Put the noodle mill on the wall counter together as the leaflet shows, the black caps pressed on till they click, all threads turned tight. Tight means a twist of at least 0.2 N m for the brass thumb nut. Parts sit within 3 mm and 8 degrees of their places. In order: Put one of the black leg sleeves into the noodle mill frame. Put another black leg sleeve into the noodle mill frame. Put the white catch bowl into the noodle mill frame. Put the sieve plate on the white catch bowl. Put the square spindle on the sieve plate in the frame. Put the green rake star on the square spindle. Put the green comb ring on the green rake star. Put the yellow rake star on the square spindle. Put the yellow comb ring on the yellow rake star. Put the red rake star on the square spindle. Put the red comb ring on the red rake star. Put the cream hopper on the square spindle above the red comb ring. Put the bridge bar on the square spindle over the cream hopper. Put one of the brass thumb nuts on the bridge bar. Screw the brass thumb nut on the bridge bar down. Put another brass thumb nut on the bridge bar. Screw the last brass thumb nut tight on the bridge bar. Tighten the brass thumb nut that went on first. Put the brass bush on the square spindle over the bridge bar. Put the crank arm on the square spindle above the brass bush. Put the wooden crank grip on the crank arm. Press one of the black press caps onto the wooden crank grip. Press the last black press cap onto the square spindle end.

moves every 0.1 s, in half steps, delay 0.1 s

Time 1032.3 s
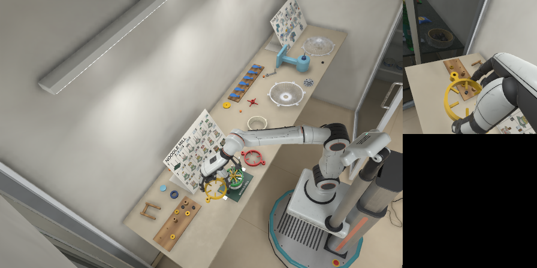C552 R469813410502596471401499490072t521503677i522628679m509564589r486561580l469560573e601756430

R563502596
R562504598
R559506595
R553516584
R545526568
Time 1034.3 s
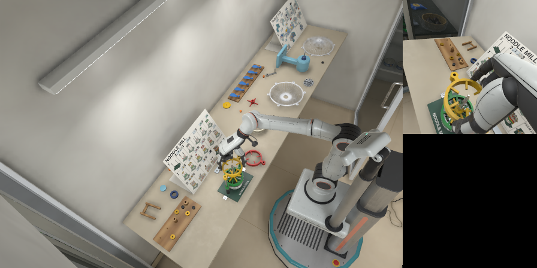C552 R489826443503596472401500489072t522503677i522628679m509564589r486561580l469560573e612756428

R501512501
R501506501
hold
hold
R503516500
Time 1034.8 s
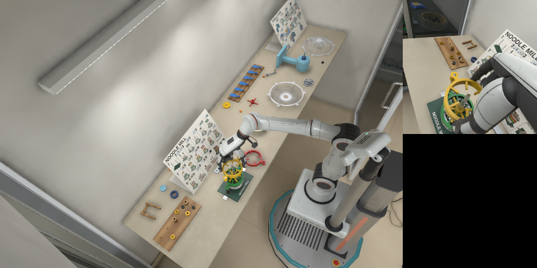C552 R488828443503596472401500489072t522503677i522628679m509564589r486561580l469560573e612756428

R503534500
R503558500t502517500i500484500
R501570501
R501568501
R501552501
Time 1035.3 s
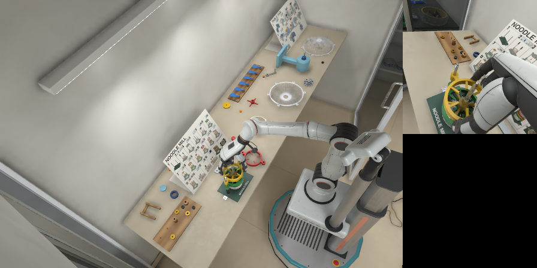C552 R488842443504596472401501489071t522503677i521628678m509564589r486561580l469560573e610756429

R503532500
R501520501
R501508501
R501502501t500513501i500488501
Rt500504500i500496500
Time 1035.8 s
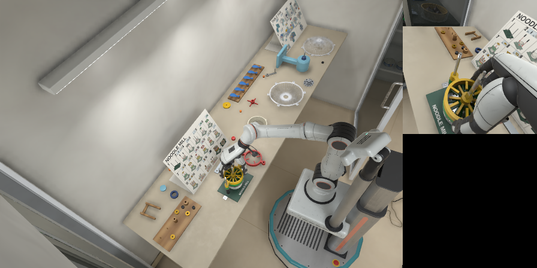C552 R488849443503596472401500489072t523503677i521628678m509564589r486561580l469560573e608756430

Rt500499500i500501500
Rt500499500i500501500
Rt500499500i500502500
Rt500498500i500502500
Rt500495500i500506500m500499502r500499502l500499502
Rt499493500i500507500m500499508r500500505l500500504
Ri500506500m500499508r500498505l500498505
Rm500500509r500497509l501497508
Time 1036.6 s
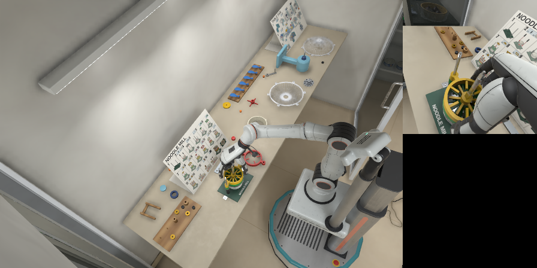C552 R488849443503596472401500489082t522496677i521636678m509563592r486560582l468559574e608756430

Rm500499508r500498507l502496505
Rm500499507r500501505l501499503
Rr500500503l501500502
Rm500500502l500500503
Rr500499502
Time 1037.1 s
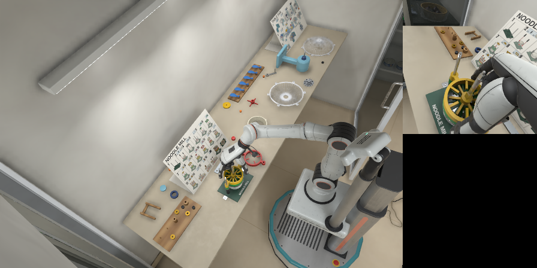C552 R488849443503596472401500489086t521494677i521639678m509562604r486559591l469556582e608756430

R503496500
R503482500
R501464501l501500500
R500440500
R500422500
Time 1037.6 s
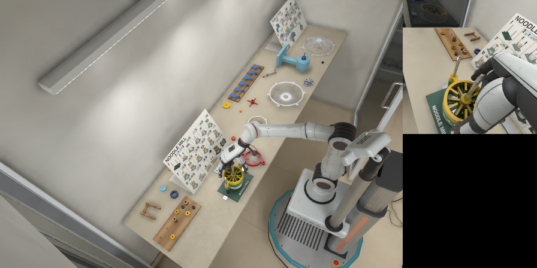C552 R488845443503596472401500489086t521494677i521639678m509562605r486558593l469556584e609756429

R503412500
R504412504t500503500i500498500
R509422522499502499500t500509500i500492500
R514440546499506499500t500512500i500489500
R523476574496512499500t499512500i500490500
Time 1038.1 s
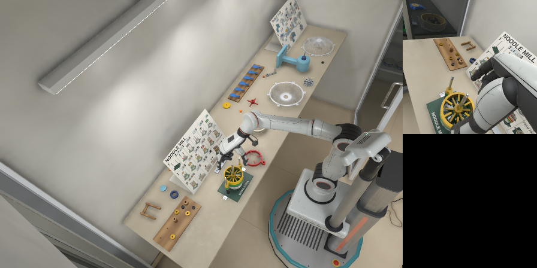C552 R489823445503596472400500490080t522497677i521635678m509562605r486558593l470556584e613756428

R530512593494514500500t499512500i500490500
R534530604494514500500t500511500i500489500
R535532605496516499500t500510500i500490500
R535532602496516499500t500510500i500489500
R536532604497516500500t500510500i500489500
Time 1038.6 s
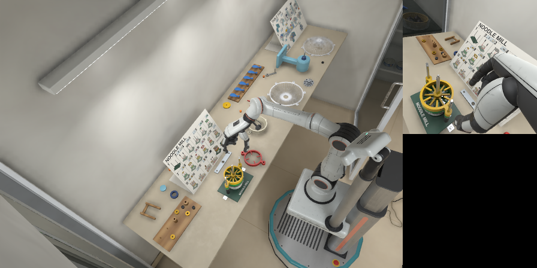C552 R496824469499595468400499503052t521516677i521617678m509562605r486558593l470556584e610756429

R535532605497516500500t500509500i500488500
R534532604497516500500t500509500i500489500
R533532601497516500500t500509500i500494500
R533530601497516500500t500501499i500495499
R535530602497516500500t501510498i501486497m500500497r500500498l500500498
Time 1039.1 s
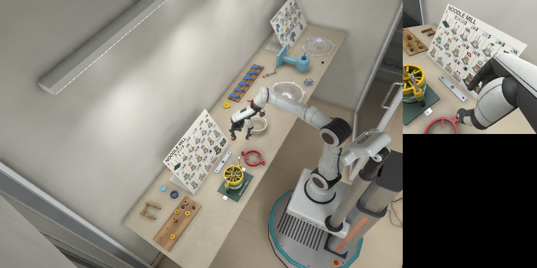C552 R504832496493593464402499518030t521530677i521601678m509562605r486558593l470556584e603756437

R535530602497516500500t500502500i500498500m500500501r500500501l501500500
R535530602497516500500t501507499i501494499m500500499r500500499l500500499
R535530602499516501500t499498501i499506501m500500502r500500502l500500501
R533530601499516501500t500498501l500500501
R535532602497518500500
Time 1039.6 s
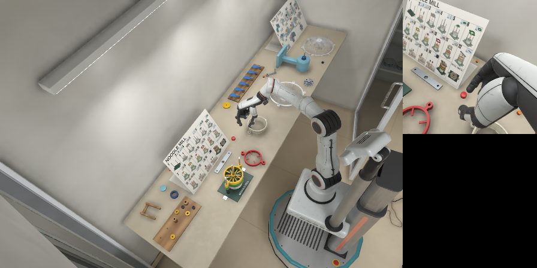C552 R512840524486591462405499532020t522537676i522594677m509562604r486557593l470556584e598760453

R533530598497518500500
R535530600499516501500
R535528600499516501500
R533530601499516501500
R532528597500516503500
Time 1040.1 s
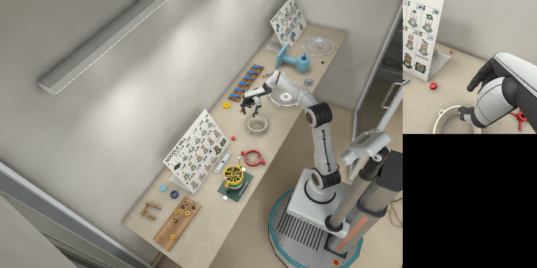C552 R521848553480590460411500546025t521534677i521599678m509562605r486557594l470556585e596768472

R533528598500518503500
R535528600499518501500
R532528597499516501500
R532528597500518503500
R532528597500518503500
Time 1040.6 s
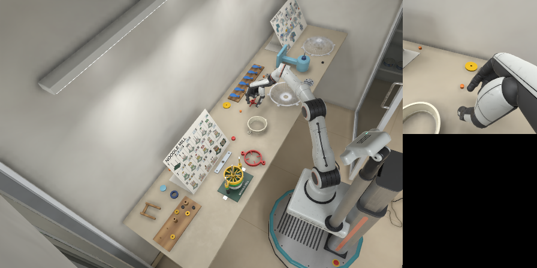C552 R529855580473588461419501559025t521534677i521599678m509562605r486557594l470556585e597781491

R530526590500516503500
R526524580500514503500
R518516556500510503500
R511510535501508501500
R503504517
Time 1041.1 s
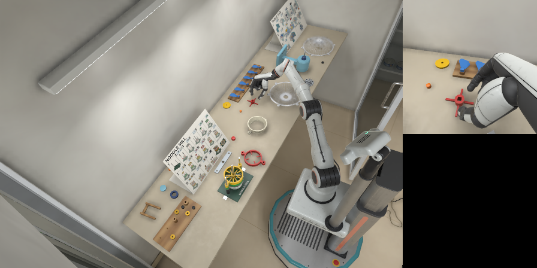C552 R536862603466586463427501568025t521534677i521599678m509562605r486557594l470556585e599800506

R500498503
hold
hold
hold
hold
